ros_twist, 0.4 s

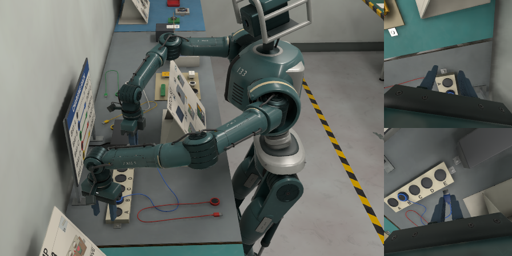R 496 53 978, 1 1 -100, -28 -96 -1, 14. L 567 376 952, 0 -1 -100, 91 -41 0, 48. Base. Camera 350 1407 1951, -4 -83 -56, -100 5 0

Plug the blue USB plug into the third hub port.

right_twist: {linear: {x: 0.003, y: -0.240, z: -0.029}, angular: {x: 0.00, y: 0.00, z: 0.41}}
right_gripper: {position: 0.000}
left_twist: {linear: {x: 0.000, y: 0.000, z: 0.000}, angular: {x: 0.00, y: 0.00, z: 0.00}}
left_gripper: {position: 0.048}
cmd_vel: {linear: {x: 0.001, y: -0.001}, angular: {z: 0.000}}
